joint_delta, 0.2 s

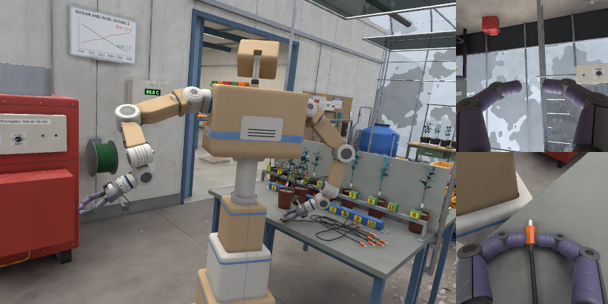R joints -23 50 -65 74 13 34 101, 51 -249 2, 36 74 -57, 90 -44 -1, 8, tips 0 -14 129, 0 10 129. L joints -47 67 -100 89 70 -74 78, -277 681 211, -18 84 -51, -98 -21 0, 25, tips 0 21 130, 0 -20 131. Torso joints 678. Base. Camera -1285 517 625, 94 -30 -18, -29 -95 9

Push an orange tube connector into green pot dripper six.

R500499500498501500500492t500521484i500471476 L500500500500501500499499t500500500i500499500 B500500500
